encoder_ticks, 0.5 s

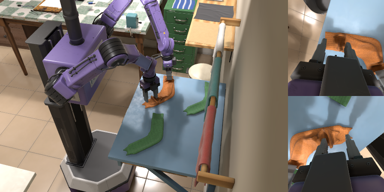R joints 130 -12 49 102 -35 -53 139, 378 65 825, 6 -5 -100, -68 -73 0, 50. L joints 147 28 8 124 -54 -36 68, 438 274 825, 12 2 -99, 21 -98 0, 50. Torso joints 680. Base. Camera 648 -963 1865, -21 69 -70, 97 26 -3
3532,1906,2602,3206,1647,1441,3626,50,3718,2368,2136,3453,1431,1636,2823,50,680,0,0,2048

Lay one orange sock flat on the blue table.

3541,1911,2609,3208,1658,1431,3623,50,3731,2372,2138,3455,1447,1621,2816,50,680,0,0,2048
